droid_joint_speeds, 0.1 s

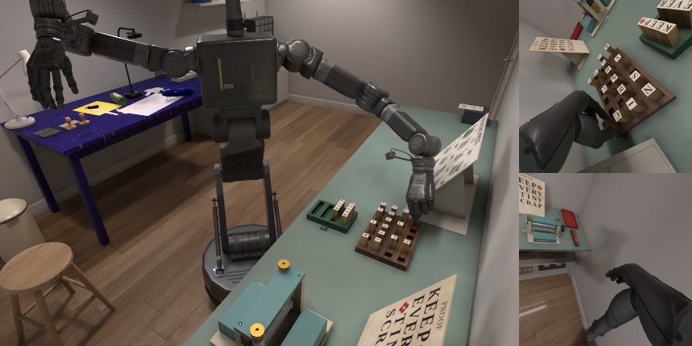R joints 10 107 15 101 102 -74 15, 394 -462 480, 0 0 -100, 100 0 0, 96, tips 15 -12 123, 21 106 124, 4 106 125, -13 107 122, -28 104 102. L joints 37 57 -39 61 85 -49 -61, 518 509 59, 11 25 -96, -75 65 9, 3, tips 15 -34 124, 16 -60 125, 6 -44 70, -10 -40 62, -21 -40 55. Torso joints 383. Base. Camera 1251 -73 722, -85 10 -52, 13 99 -3

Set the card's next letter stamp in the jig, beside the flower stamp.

[0.00, 0.00, 0.00, 0.00, 0.00, 0.00, 0.00, 0.00, 0.000, 0.000, 0.000, 0.000, 0.000, 0.000, 0.000, 0.000, 0.000, 0.000, 0.000, 0.000, 0.000, 0.000, 0.000, 0.10, 0.20, 0.04, 0.32, -0.05, -0.21, 0.27, 1.00, 0.000, 0.000, 0.000, 0.000, 0.000, 0.000, 0.000, -0.002, -0.017, 0.000, 0.000, -0.018, 0.000, 0.000, 0.000, 0.000, 0.000, 0.000, 0.00]
